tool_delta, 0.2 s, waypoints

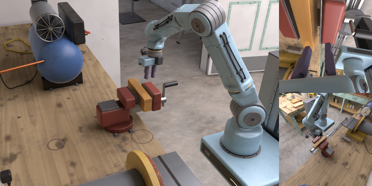R 63 662 1256, -7 98 -17, 74 17 65, 30. Base. Camera 888, 0 52 86, 100 -1 0

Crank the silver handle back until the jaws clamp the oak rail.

R490509499510496485496 B500500500
